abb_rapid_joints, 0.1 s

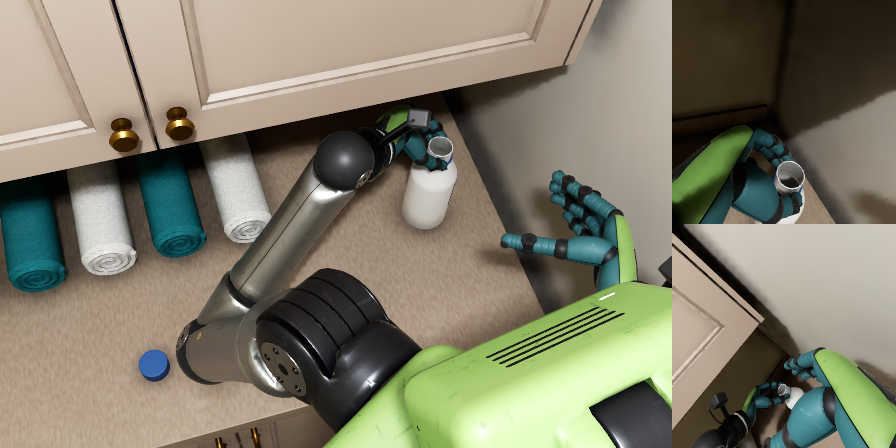R joints 158 -10 -137 137 164 52 86, 338 172 1207, -13 96 -23, 98 10 -14, 96, tips 15 -12 123, 21 106 124, 4 106 125, -13 107 122, -28 104 102. L joints -11 28 31 140 36 -81 68, 431 369 1039, 53 -48 -70, -65 -76 2, 33, tips 15 -21 125, 24 -68 126, 6 -69 126, -10 -40 67, -21 -39 60. Camera -136 51 1894, 37 34 -86, 71 -71 3
T_ROB_R: MoveAbsJ [158.1,-9.6,-136.6,137.3,163.9,52.5,85.9], vmax, fine, tool0;
T_ROB_R: g_MoveTo 96.0;
T_ROB_R: Set_thumb [14.9,-12.0,123.1];
T_ROB_R: Set_index [21.1,105.6,124.2];
T_ROB_R: Set_middle [3.9,106.3,125.3];
T_ROB_R: Set_ring [-12.6,106.7,121.6];
T_ROB_R: Set_little [-28.2,104.3,102.2];
T_ROB_L: MoveAbsJ [-10.6,28.2,31.3,140.1,36.1,-81.1,68.0], vmax, fine, tool0;
T_ROB_L: g_MoveTo 32.7;
T_ROB_L: Set_thumb [15.3,-21.1,124.6];
T_ROB_L: Set_index [23.8,-68.4,125.8];
T_ROB_L: Set_middle [6.3,-69.1,125.8];
T_ROB_L: Set_ring [-10.0,-40.3,66.5];
T_ROB_L: Set_little [-21.5,-39.1,60.1];

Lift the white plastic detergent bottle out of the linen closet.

T_ROB_L: g_MoveTo 17.2;
T_ROB_L: Set_thumb [15.4,-22.1,124.6];
T_ROB_L: Set_index [23.8,-66.4,125.8];
T_ROB_L: Set_middle [6.3,-68.1,125.8];
T_ROB_L: Set_ring [-10.0,-40.3,66.6];
T_ROB_L: Set_little [-21.3,-39.1,60.2];
